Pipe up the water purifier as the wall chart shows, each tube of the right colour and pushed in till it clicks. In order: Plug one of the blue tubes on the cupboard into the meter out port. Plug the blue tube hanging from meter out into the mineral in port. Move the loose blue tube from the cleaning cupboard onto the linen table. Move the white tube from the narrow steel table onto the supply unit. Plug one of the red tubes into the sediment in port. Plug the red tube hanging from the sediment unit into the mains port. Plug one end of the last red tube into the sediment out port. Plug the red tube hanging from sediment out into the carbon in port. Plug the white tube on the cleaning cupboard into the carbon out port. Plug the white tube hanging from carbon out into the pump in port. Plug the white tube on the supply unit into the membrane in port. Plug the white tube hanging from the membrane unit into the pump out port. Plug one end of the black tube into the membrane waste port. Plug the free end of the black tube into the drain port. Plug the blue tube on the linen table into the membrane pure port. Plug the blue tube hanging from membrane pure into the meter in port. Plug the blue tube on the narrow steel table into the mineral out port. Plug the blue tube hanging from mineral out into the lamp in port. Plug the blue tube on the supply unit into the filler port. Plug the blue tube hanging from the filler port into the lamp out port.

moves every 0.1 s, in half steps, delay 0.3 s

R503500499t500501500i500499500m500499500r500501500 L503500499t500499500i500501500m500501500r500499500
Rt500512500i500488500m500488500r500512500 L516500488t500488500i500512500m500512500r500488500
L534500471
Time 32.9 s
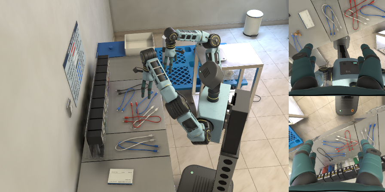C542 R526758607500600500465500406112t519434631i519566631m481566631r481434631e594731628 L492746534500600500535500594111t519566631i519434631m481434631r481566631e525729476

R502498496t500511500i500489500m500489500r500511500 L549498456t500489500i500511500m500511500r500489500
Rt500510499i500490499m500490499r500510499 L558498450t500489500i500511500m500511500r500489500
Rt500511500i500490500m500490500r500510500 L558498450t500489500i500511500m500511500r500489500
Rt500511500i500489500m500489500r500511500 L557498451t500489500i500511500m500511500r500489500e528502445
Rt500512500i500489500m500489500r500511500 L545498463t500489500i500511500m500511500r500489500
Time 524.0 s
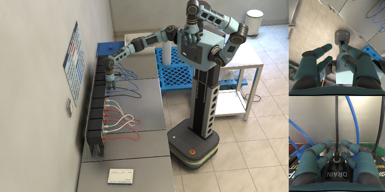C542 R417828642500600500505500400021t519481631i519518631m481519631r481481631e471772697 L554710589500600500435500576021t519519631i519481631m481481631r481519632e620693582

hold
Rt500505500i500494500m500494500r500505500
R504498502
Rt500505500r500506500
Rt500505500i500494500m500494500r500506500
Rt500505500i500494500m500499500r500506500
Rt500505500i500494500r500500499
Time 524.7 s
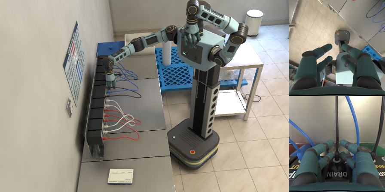C542 R417828642500600500505500400012t519485631i519514631m481515631r481485631e471772697 L554710589500600500435500576021t519519631i519481631m481481631r481519632e620693582

Rt500505500i500494500r500500499
Rt500505500i500493499m500499499
Rt500506499i500492499
Rt500507499i500494498
Rt500505498i500492497m500495499r500505499
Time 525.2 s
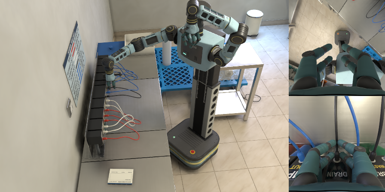C542 R417828642500600500505500400002t519491632i519509632m481515632r481486632e471772697 L554710589500600500435500576021t519519631i519481631m481481631r481519632e620693582

R504498502t500510495i500485492m500487495r500513495
Rt500515492i500477488m500480491r500520491
Rt500517492i500475487m500478490r500521490
Rt500518491i500474485m500477489r500522489
R499498502t500525486i500464476m500467481r500532481
R493498501t500527483i500461472m500464477r500535477
R488498500i500461471m500464476
R484498500
R484500500
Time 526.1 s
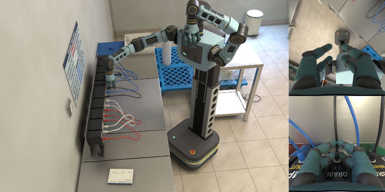C542 R417828642500600500505500400000t519492632i519508632m481512631r481488631e471772697 L554710589500600500435500576021t519519631i519481631m481481631r481519632e620693582

hold
R493500501r500535476
R502500501
R504500502
hold
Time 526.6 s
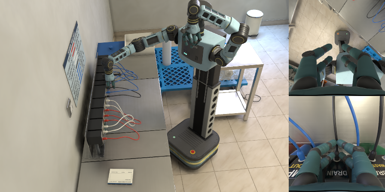C542 R417828642501600500505500400000t519492632i519508632m481512631r481488631e471771694 L555710589500600500435500576021t519519631i519481631m481481631r481519632e619693582

hold
L505498503
hold
hold
Rt500521487i500469478m500471482r500529482
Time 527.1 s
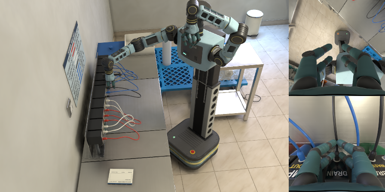C542 R417828642500600500505500400000t519492632i519508632m481512631r481488631e471772697 L553710589500600500435500576021t519519631i519481631m481481631r481519632e619693582

Rt500505495i500489492m500489494r500511494
Rt500490498i500509498m500505499r500494499
Rt500487499i500514499m500509500r500491500
Rt500486501i500515500m500510501r500490501
Rt500493501i500510501r500493501
Ri500503500m500503500r500497500
Rt500501500
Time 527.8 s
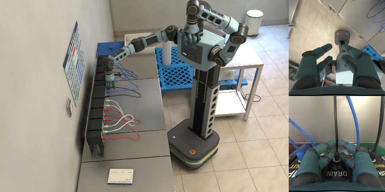C542 R417828642500600500505500400011t519485630i519513630m481515630r481484630e471772697 L554710589500600500435500576021t519519631i519481631m481481631r481519632e620693582

Rm500499500r500501500
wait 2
R504496502
R511476501
R521450503e494482519
R546430507e492478544
